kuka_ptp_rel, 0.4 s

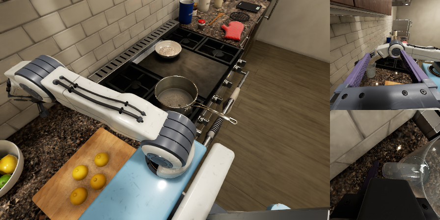R joints -12 72 56 -39 44 83, 922 -152 54, 33 -37 -87, -70 -71 4, 34. L joints 31 4 128 76 98 53, 602 105 489, 27 -96 -8, -96 -28 11, 80. Torso joints 857. Camera 202 -59 678, 33 -47 -82, -81 -58 0

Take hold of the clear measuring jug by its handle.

R: PTP_REL {A1 0.03, A2 0.09, A3 -0.18, A4 0.11, A5 0.13, A6 -0.14}
R: GRIP(0.0)
